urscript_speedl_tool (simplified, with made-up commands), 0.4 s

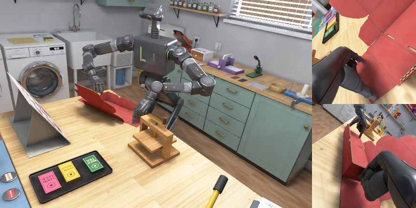R -305 691 1409, 19 94 -26, 57 -33 -75, 0, tips 21 44 80, 18 47 124, 6 44 75, -10 40 66, -22 39 60. L -33 728 1196, -1 100 -1, 71 2 70, 62, tips 14 7 124, 14 -94 127, 6 -45 63, -10 -43 56, -22 -42 52. Base. Camera 1522, 4 46 89, 100 -10 0

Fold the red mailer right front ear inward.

right: speedl(in_tool([0.074, 0.066, 0.011, 0.00, 0.00, 0.00]), a=5)
right: rq_move(255)
right: set_thumb([0.000, 0.000, 0.000])
right: set_index([-0.002, 0.003, 0.000])
right: set_middle([0.000, 0.000, 0.000])
right: set_ring([0.000, 0.000, 0.000])
right: set_little([0.000, 0.000, 0.000])
left: speedl(in_tool([0.000, 0.000, 0.000, 0.00, 0.00, 0.00]), a=5)
left: rq_move(131)
left: set_thumb([0.000, 0.000, 0.000])
left: set_index([0.000, 0.000, 0.000])
left: set_middle([0.000, 0.000, 0.000])
left: set_ring([0.000, 0.000, 0.000])
left: set_little([0.000, 0.000, 0.000])
set_base([0.000, 0.000, 0.000])
